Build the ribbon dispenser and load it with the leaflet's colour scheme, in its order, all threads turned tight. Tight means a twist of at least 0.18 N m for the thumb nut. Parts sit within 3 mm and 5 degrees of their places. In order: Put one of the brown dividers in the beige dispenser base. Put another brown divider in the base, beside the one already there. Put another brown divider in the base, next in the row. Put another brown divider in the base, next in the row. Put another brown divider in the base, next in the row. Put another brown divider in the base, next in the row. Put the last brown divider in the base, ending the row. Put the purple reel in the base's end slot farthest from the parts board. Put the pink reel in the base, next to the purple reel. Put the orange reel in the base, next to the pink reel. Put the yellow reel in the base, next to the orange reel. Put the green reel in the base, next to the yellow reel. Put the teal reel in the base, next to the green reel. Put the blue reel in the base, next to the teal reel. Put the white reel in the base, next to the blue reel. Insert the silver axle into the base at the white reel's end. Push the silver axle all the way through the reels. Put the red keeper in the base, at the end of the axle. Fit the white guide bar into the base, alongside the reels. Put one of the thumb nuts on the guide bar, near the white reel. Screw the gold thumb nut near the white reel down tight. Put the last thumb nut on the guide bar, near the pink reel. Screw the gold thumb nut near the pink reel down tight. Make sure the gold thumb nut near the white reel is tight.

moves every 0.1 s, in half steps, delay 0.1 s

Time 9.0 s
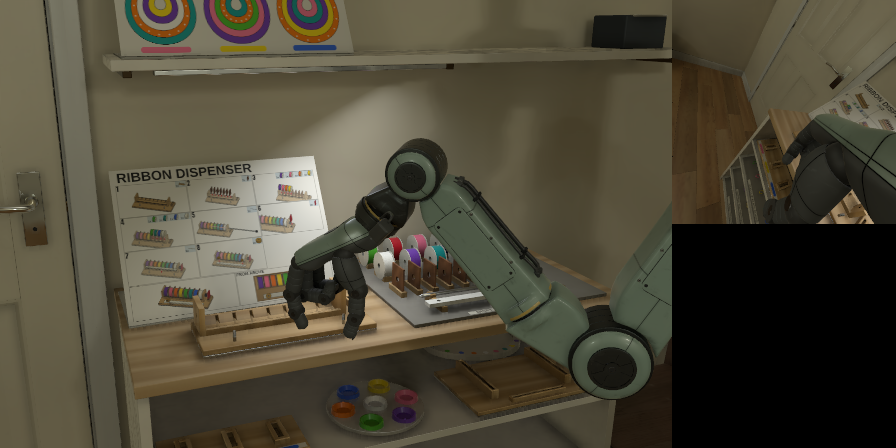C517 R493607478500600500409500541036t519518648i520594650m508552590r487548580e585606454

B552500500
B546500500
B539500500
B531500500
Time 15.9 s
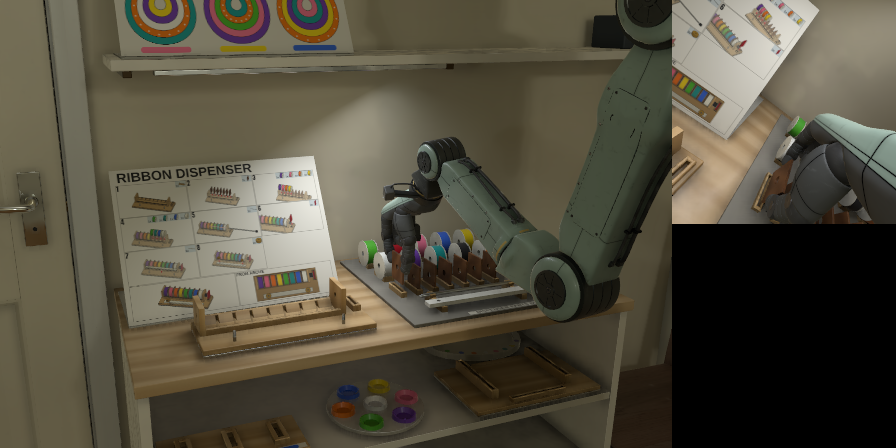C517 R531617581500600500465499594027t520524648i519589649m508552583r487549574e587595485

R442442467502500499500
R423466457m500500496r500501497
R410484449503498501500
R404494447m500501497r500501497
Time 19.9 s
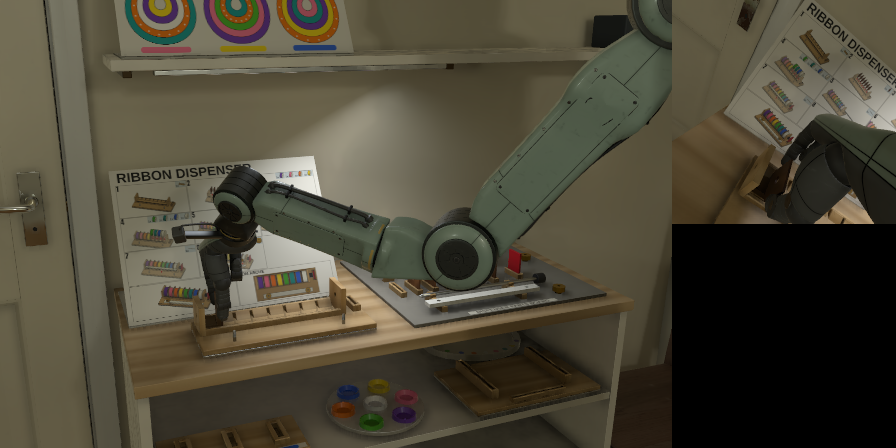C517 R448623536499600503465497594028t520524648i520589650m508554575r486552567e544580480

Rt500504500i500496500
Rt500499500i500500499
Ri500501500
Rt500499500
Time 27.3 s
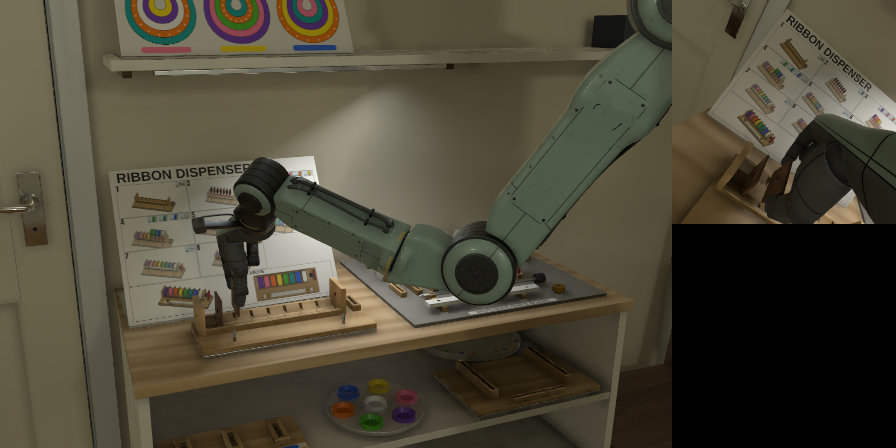C517 R455619538497599510465490593028t520523649i519588650m508554576r487552568e551584478

hold
hold
hold
R501502502
R501504502
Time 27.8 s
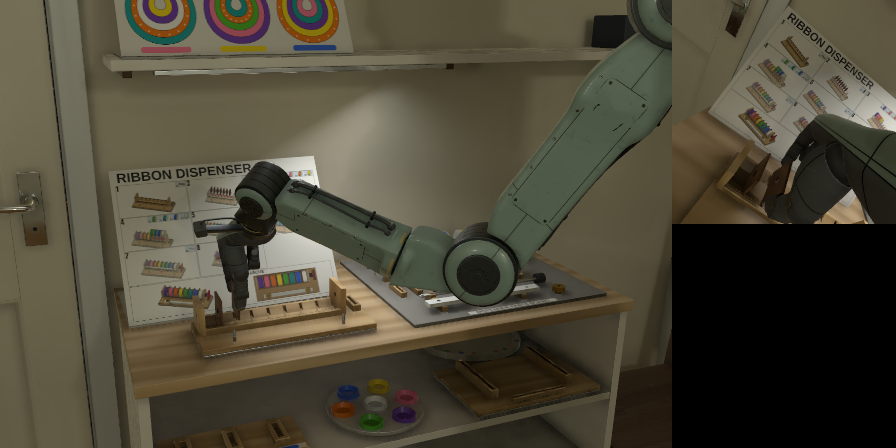C517 R455619538496599510465490593029t519523649i519588650m508554575r487552568e551585478

R502506499
R502508499502498499500
R501508497
R501506497500500500500
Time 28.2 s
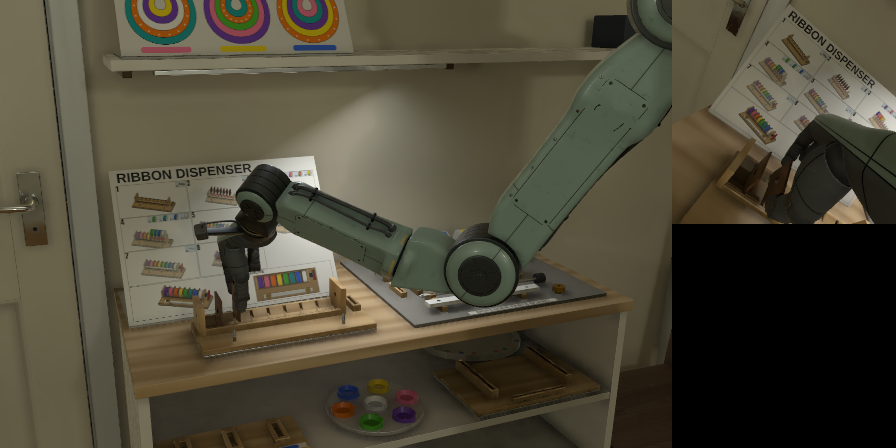C517 R456620538497599510465489593029t519523649i519588650m508554575r487552568e552585478

R499506498498500501500
R499508503495500498500
R498508505490500497500
R498508507488500496500
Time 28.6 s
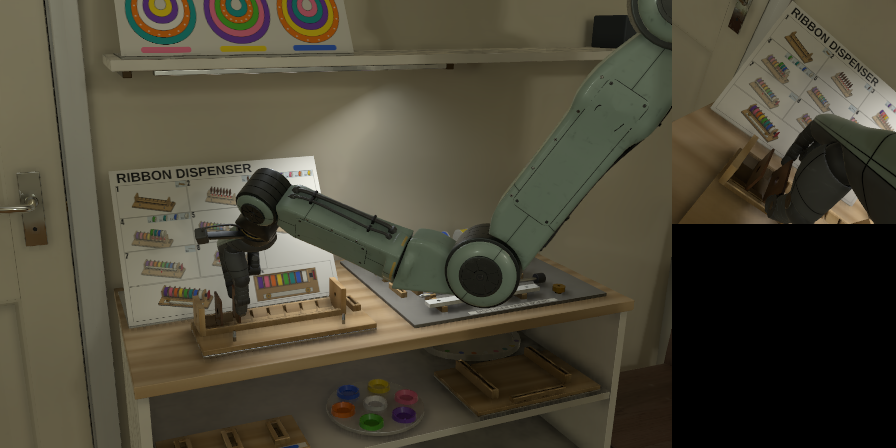C517 R456622538497600508465491593029t519523649i519588650m508554575r487552568e552585478

R498510507488500496500
R498506505492500497500
hold
hold
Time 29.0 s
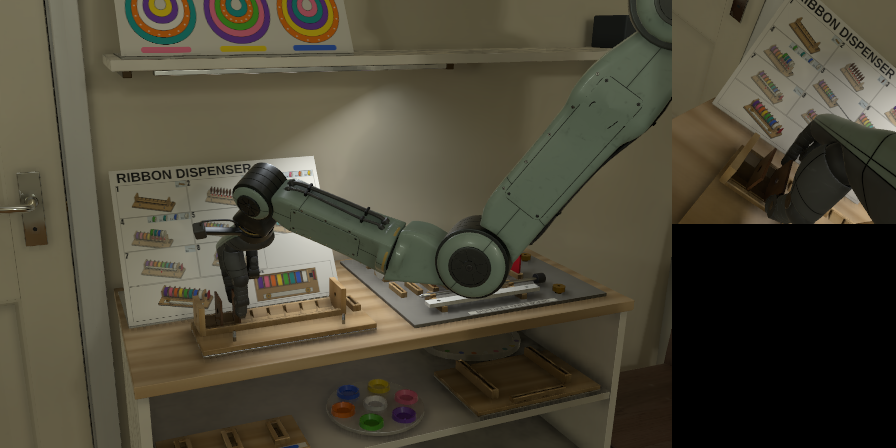C517 R455624539500600501464500593029t519523649i519588650m508554575r487552568e549583481

Rt500509499i501491499
Rt500503500i500497500
Rt500499500i500501500
hold
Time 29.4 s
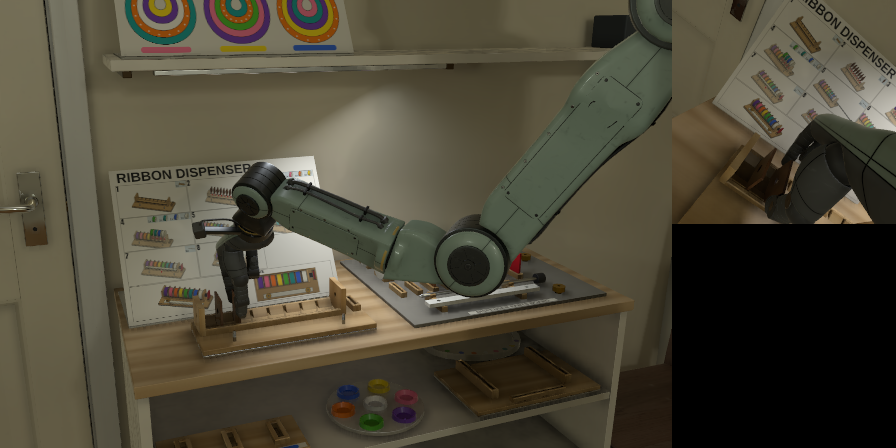C517 R455624539500600500464500593031t519521649i519590650m508554575r487552568e549582481

Rt500499500
Ri500501500
Rt500498500i500502500
Rt500498500i500503500
Ri500502500m500500501r500500501
Rm500499506r500498505
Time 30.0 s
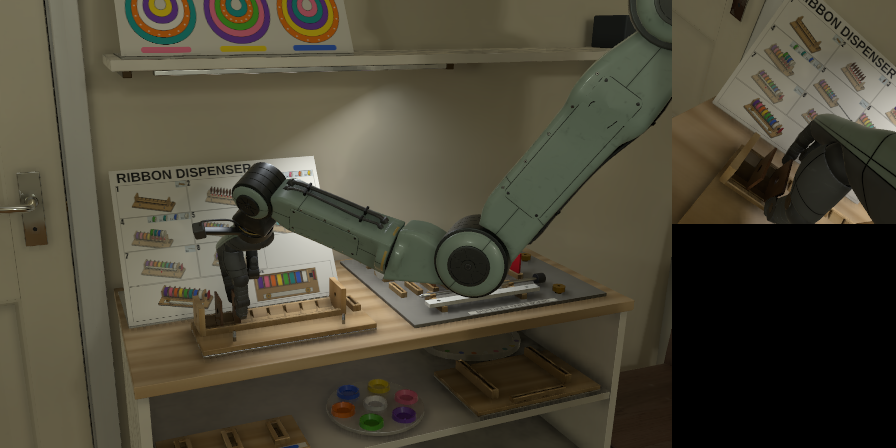C517 R455624539500600500464500593034t519519649i519592650m508554575r487552568e549583481

R500496500i500501500m500498509r500497508
R500480500t501499500i501502500m500498509r500497508
R500464500m500500507r500499506
R505456502i500501500m500501505
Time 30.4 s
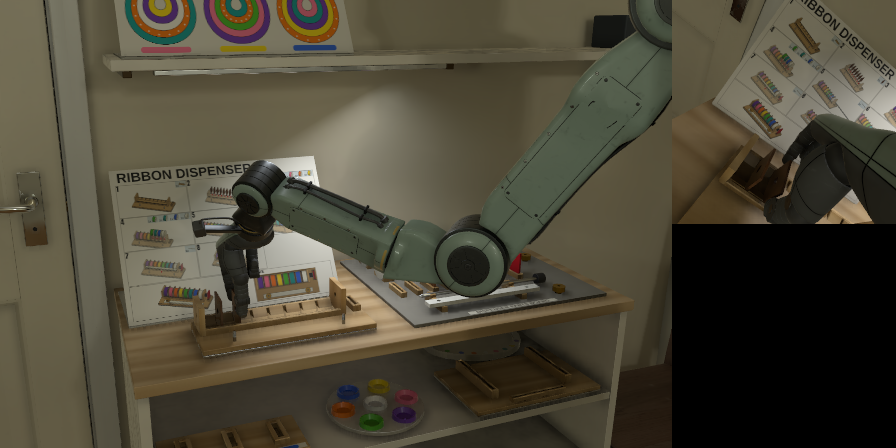C517 R455621539500600501464499593035t519519649i520594650m508551585r487548577e548582481

R518456508r500500502
R546468525
R571482539
R586494546
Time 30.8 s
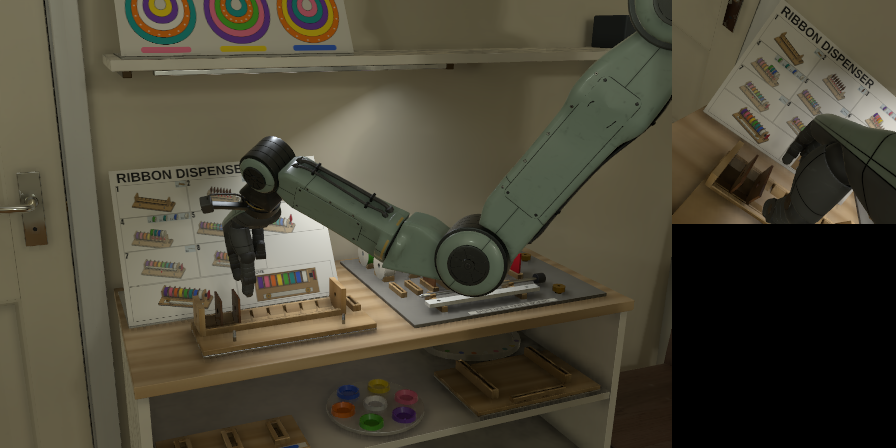C517 R460613541500600501464499593036t520518649i519594650m508553589r487548579e551583482

R591500546
R592504548
R592506548
R592506548
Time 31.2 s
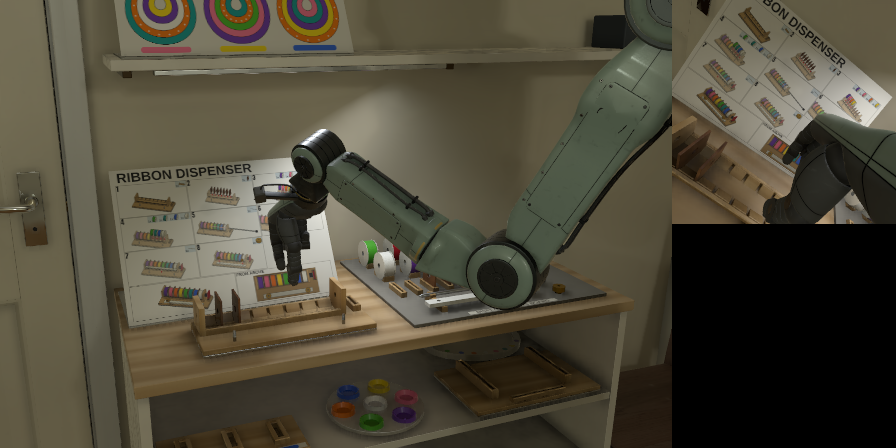C517 R483613553500600501464499593036t520518649i519594650m508553589r487548579e566590484

R592504550500502500500
R592504550
R592506548
R592506548
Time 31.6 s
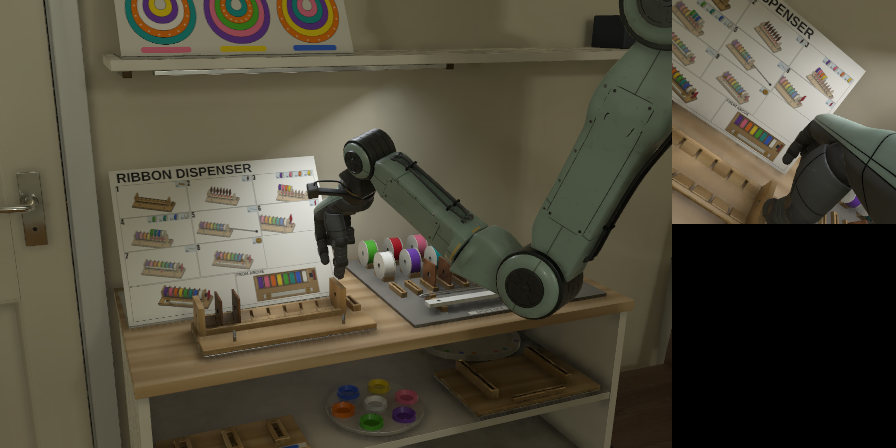C517 R503614564499600500465499594036t520518649i519594650m508553589r487548579e577593484

R592504548
R592504548
R592504548
R592506548
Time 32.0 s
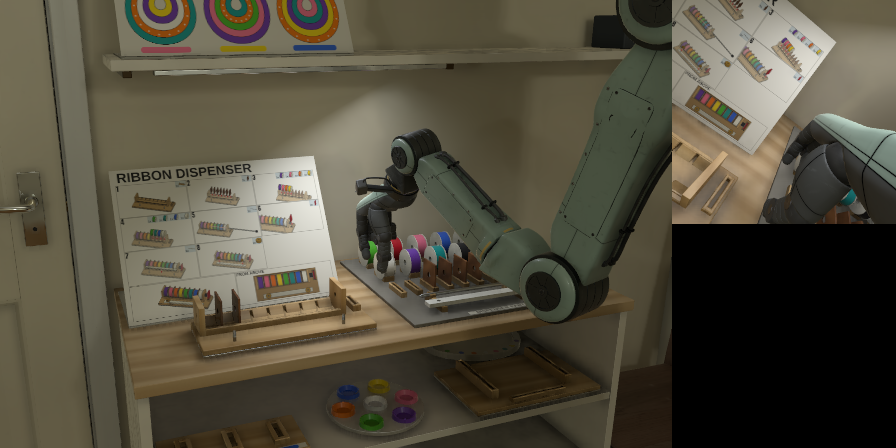C517 R524615575499600500465499594036t520518649i519594650m508553589r487548579e585595485

R589506547499502498500
R581504544
R570502537
R551502526
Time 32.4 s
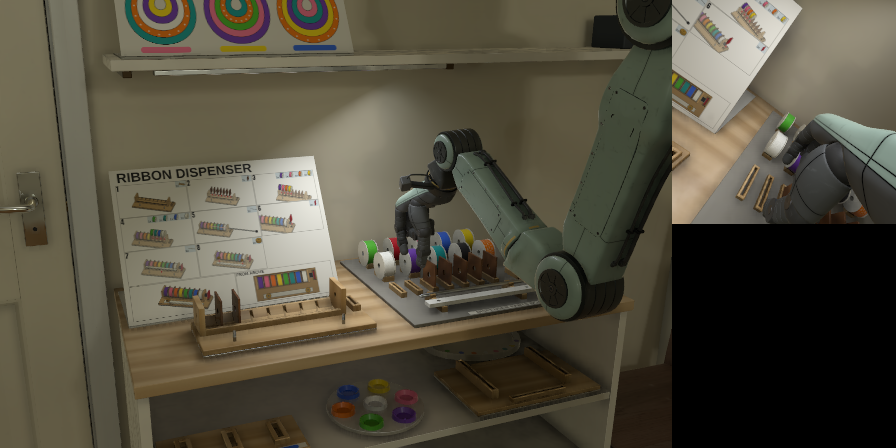C517 R543616585499600500465500594036t520518649i519594650m508553589r487548579e590595487

R529502514
R513502506
R503500501
hold
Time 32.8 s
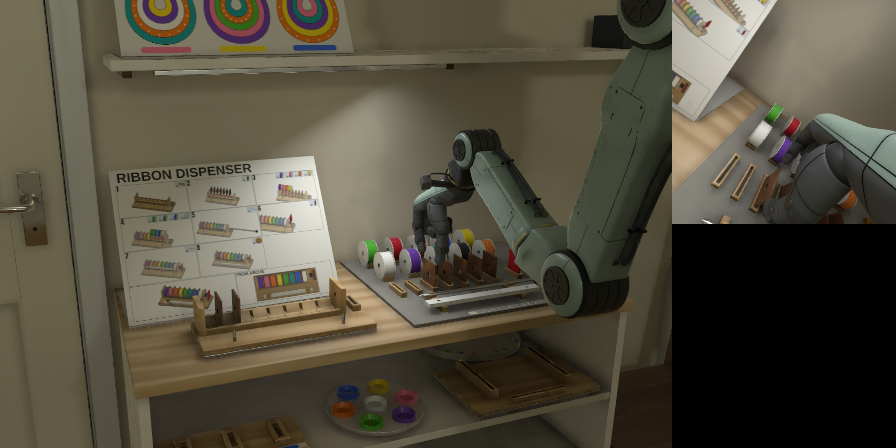C517 R549616587500600500465500594036t520518649i519594650m508553589r487548579e591595488

hold
R500510500t500501500i500499500
R500522500
R500532500
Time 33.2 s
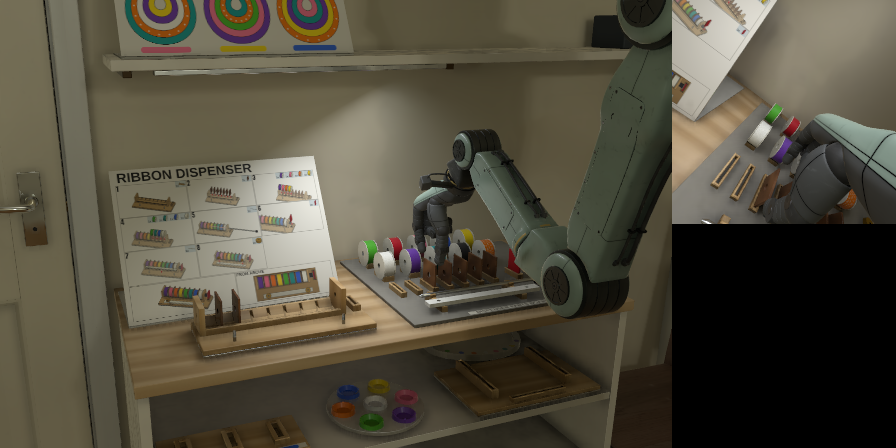C517 R549617587500600500466500594036t520518649i519594650m508553589r487548579e591595487

R498538501t500502500i500498500
R500532500t500505500i500495500
R500520500i500495500
R500510500t500504500i500495500
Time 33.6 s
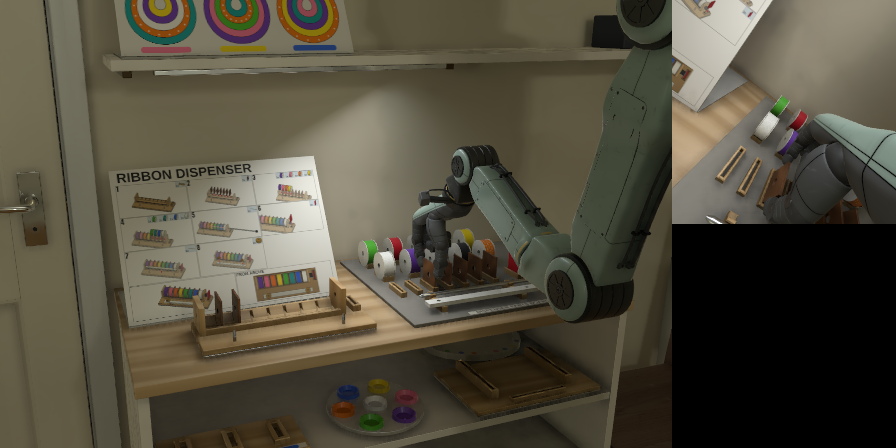C517 R549625588500600500466500594031t520522649i519591650m508553589r487548579e592596485

Rt500501500i500498500
Rt500506499i501494499m500500499r500500499
Rt500511498i501489498m500500496r500500496
R500498500t501513498i502488498
R500490500t501514498i502487498m500500496r500500496
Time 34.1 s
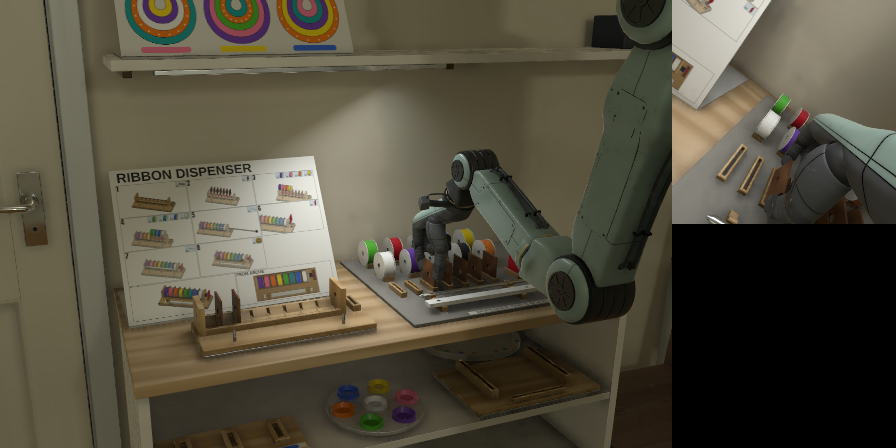C517 R549626588500600500466500594028t520523649i520588650m508553586r487548577e592596484

R500478500m500500496r500500497
R498456501i501487498m500500496r500500497
R492434497m500500496r500501497
R475430486
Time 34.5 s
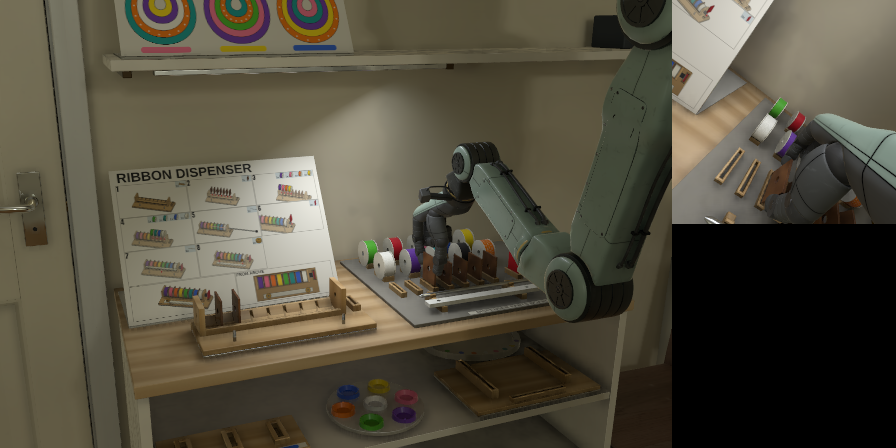C517 R548620587500600500466500594028t520524649i520588650m508553582r487548573e591595486

R453442473502500499500m500500497r500501497
R432462462m500500497r500501497
R416480453503498501500
R412492450m500501498r500501498
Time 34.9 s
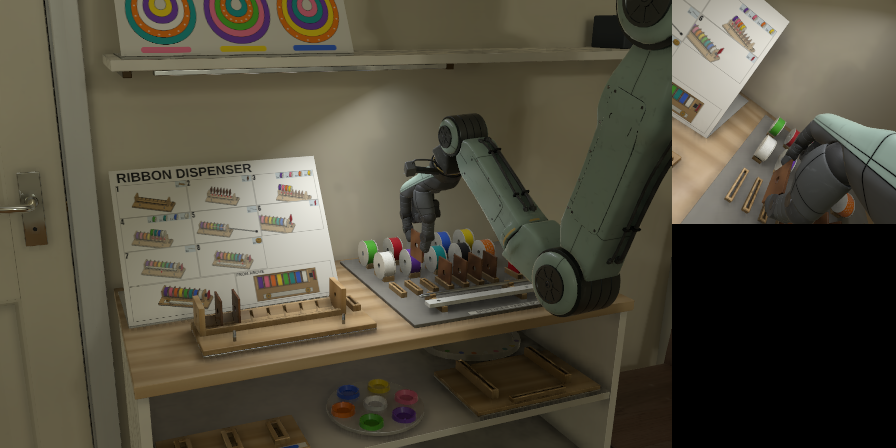C517 R539608582500600502466498594028t520524649i519588650m508553578r487550569e587594488

R412498450501500502500
R410500451503500501500
R412502450503500501500
R411502448503500503500
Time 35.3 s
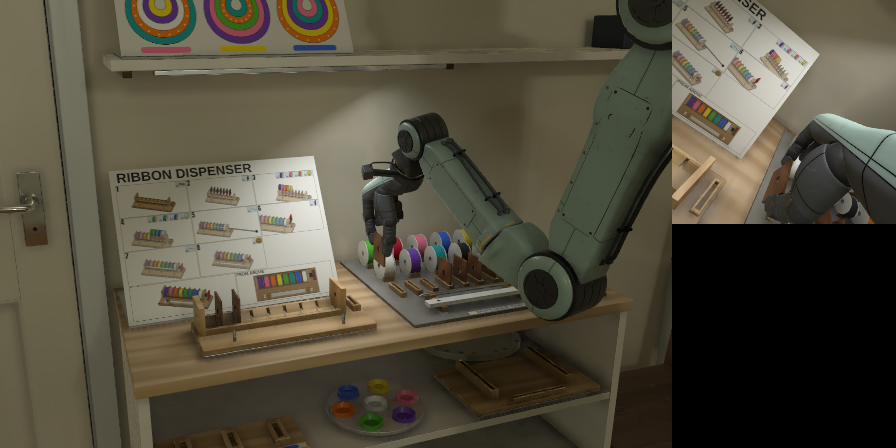C517 R516607570499600504465496594028t520524649i519588650m508554576r487551567e579594484

R412500450
R412498450501498502500
R412500450503498501500
R412502450503500503500
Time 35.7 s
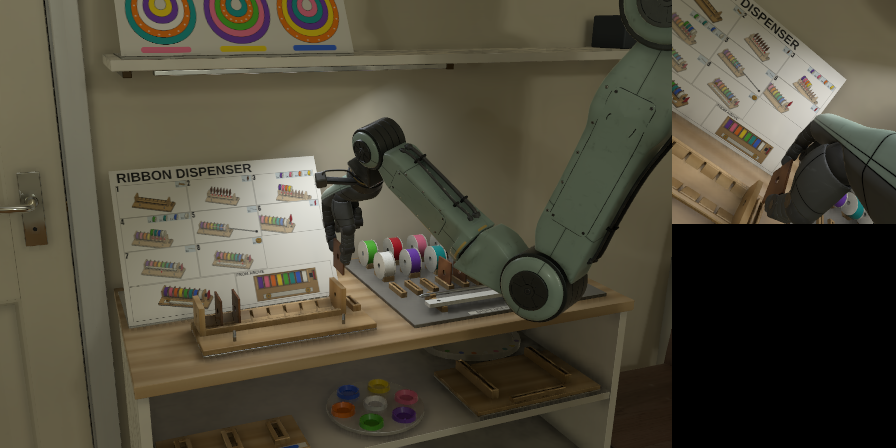C517 R497607559498600506465494594028t520524649i519588650m508554576r487551567e571592482

R410500451503500503500
R412500450
R413500452503498501500
R418510454503498503500
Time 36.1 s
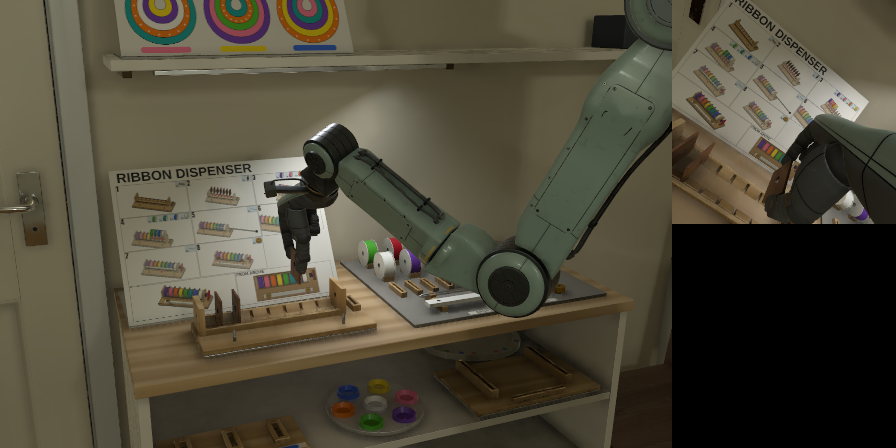C517 R477607548498600508465491593028t520524649i519588650m508554576r487551567e561589480

R428522459
R456536474501500502500
R479546489
R493542498
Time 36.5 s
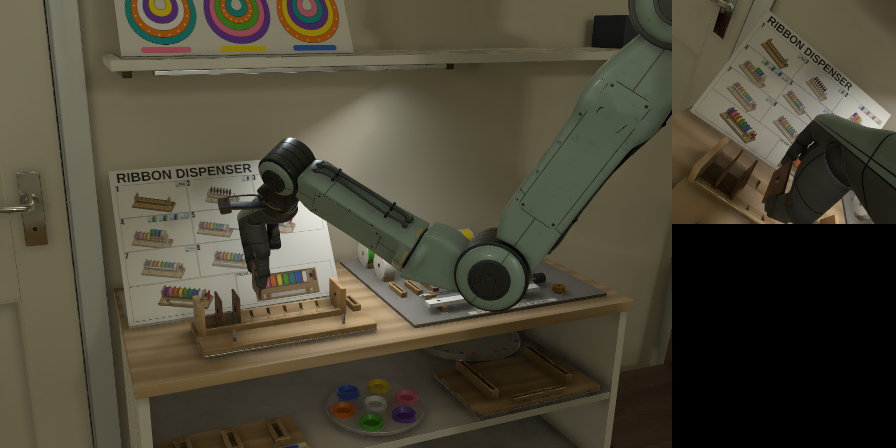C517 R464612541497599510465490593028t520524649i519588650m508554576r487551567e556587479

R501530502
R501516502
hold
R500500500
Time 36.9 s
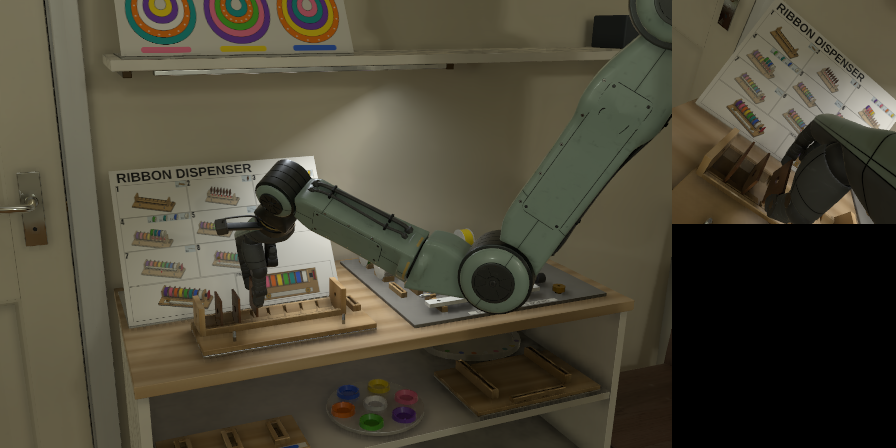C517 R463619541497599510465490593028t520524649i519588650m508554576r487551567e557587478

hold
R502500499
R502502499501500502500
R504504499
R504506499
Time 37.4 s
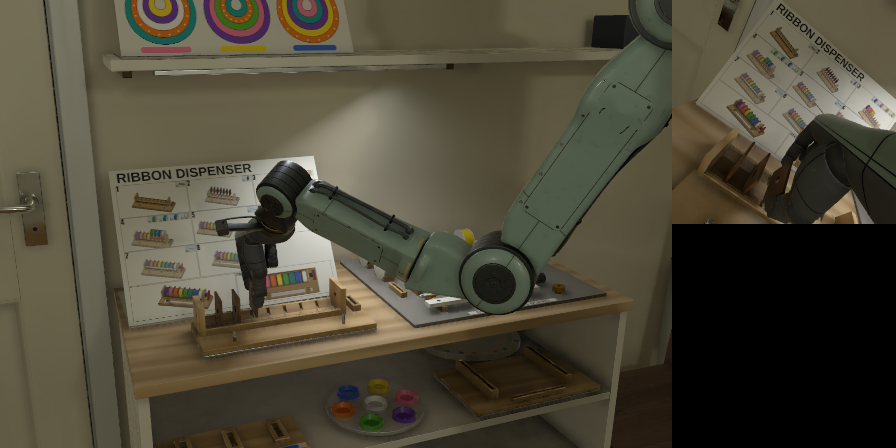C517 R463619541496599510465489593028t520524649i519588650m508554576r487551567e558588478

R502508499
R499508498
R501506497
R500506500497500499500
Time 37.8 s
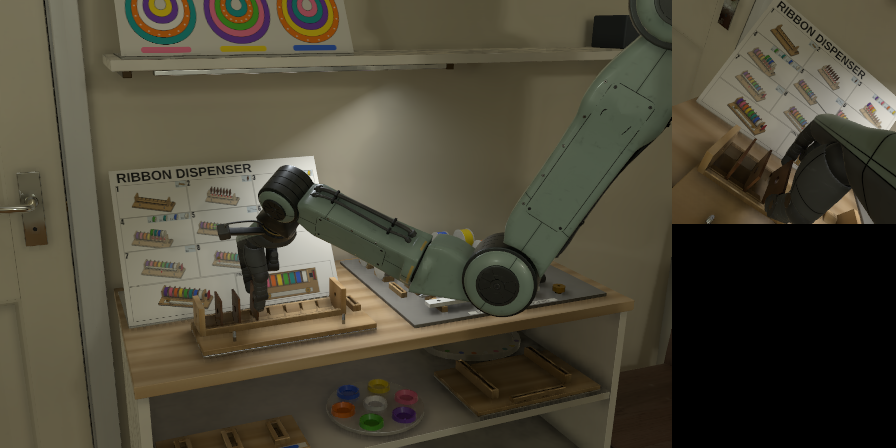C517 R463621540496599510465489593028t520524649i519588650m508554576r487551567e559588477

R499508503495500498500
R498510505490500495500
R498510507488500496500
R498508507490500495500
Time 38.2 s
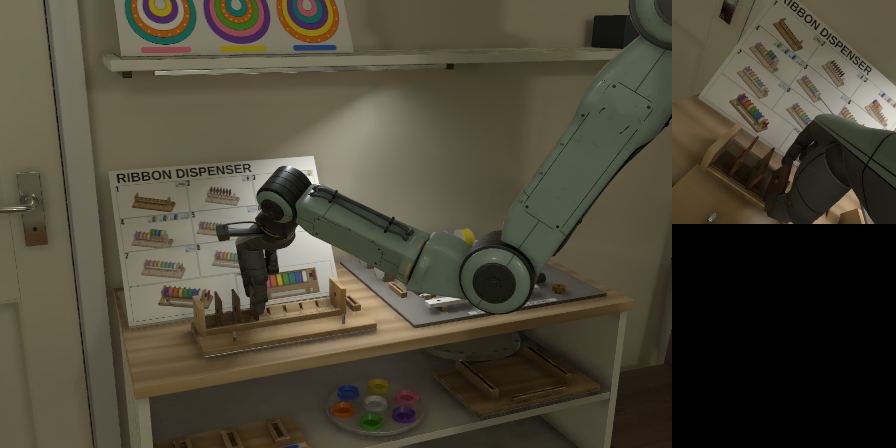C517 R463623541498600505465495594028t520524649i519589650m508554576r487551567e556587480

R500504504495500498500
hold
hold
Rt501509499i501490499r500501500
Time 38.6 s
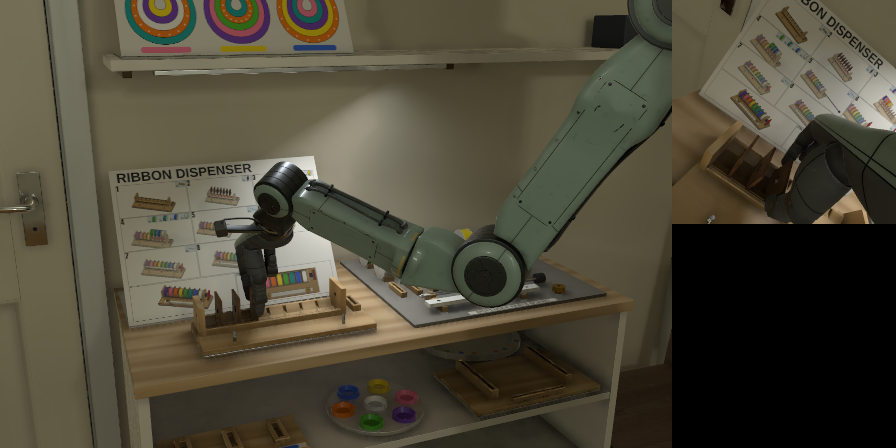C517 R463624541499600501465499594028t520524649i519589650m508554576r487551567e555586480

Rt500503500i500497500r500501500
Rt500499500i500501500r500499500
Rr500499500
Rt500499500
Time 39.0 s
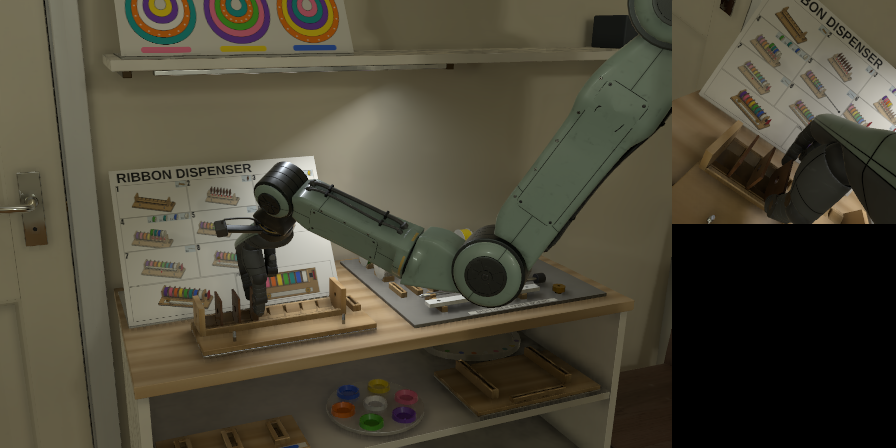C517 R463624541499600501465499594030t520523649i519590650m508554576r487551567e555586480

Rt500499500i500501500
Rt500497500i500502500
Ri500503500
Ri500501500m500499503r500499502
Rm500499507r500499506
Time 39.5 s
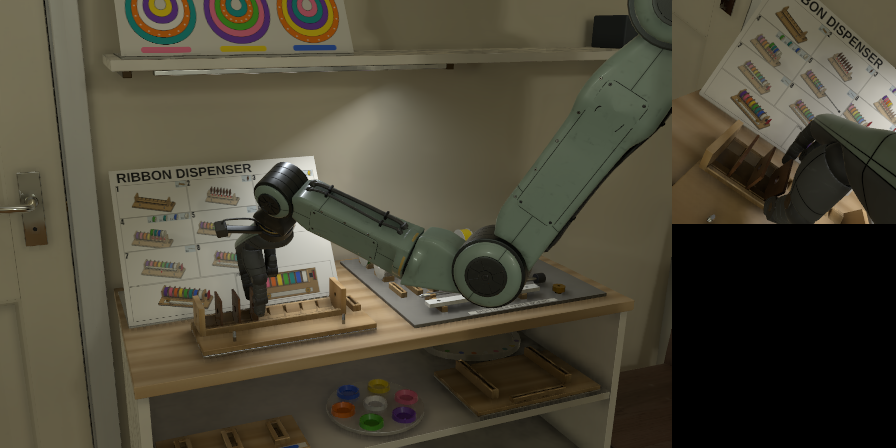C517 R463624541499600501465499594035t519520649i519593650m508554576r487550567e555586480

R500496500t500498500i500501500m500498509r500499506
R500480500m500500507r500499507
R500464500m500500506r500499506
R505456502r500500505
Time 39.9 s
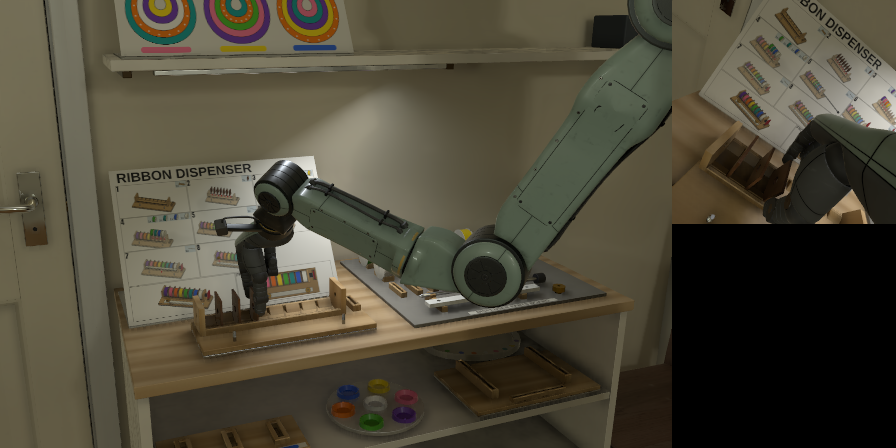C517 R463622541499600501465499594035t519518649i519594650m508552585r487549574e555586481

R519456510m500500503r500500503
R544466526
R571482539
R586494546
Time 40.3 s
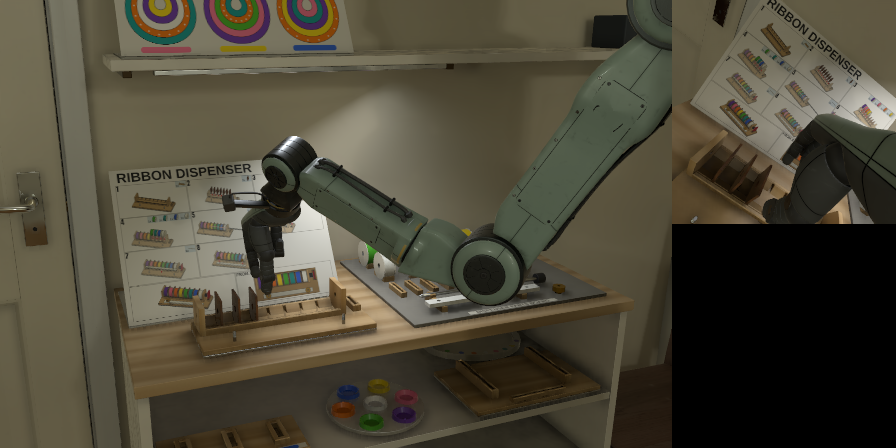C517 R470613545499600501465498594036t519518649i519594650m508552590r487548580e559588482

R592500548
R592504548499500498500
R592506548
R592506550
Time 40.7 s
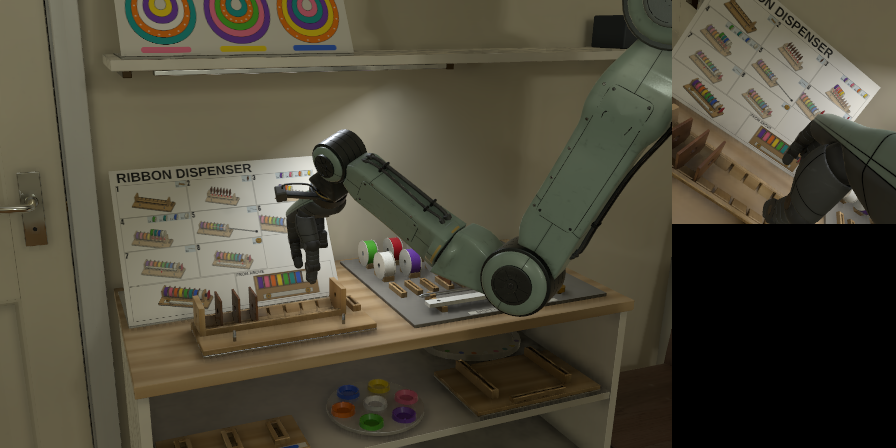C517 R488613554499600501465499594036t519518649i519594650m508552590r487548580e568591483

R592504550
R593504548
R593506548
R592506548
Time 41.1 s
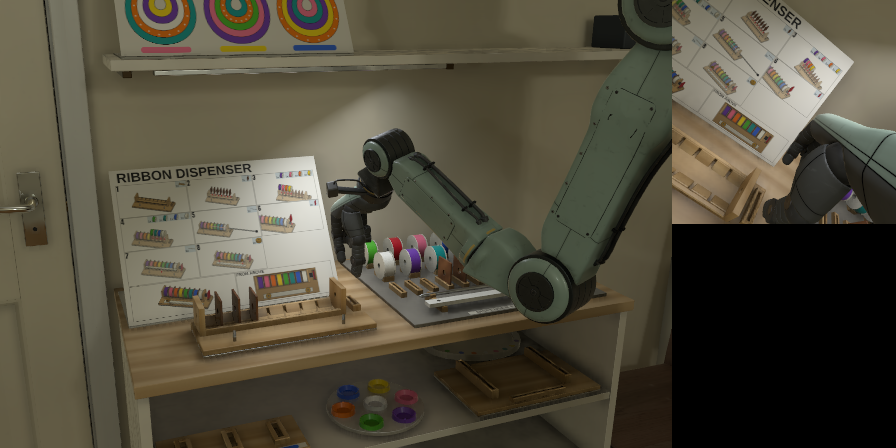C517 R509614565499600501465499594036t519518649i519594650m508552590r487548580e579594483

R590504549
R592504548499502498500
R593504548
R592504548
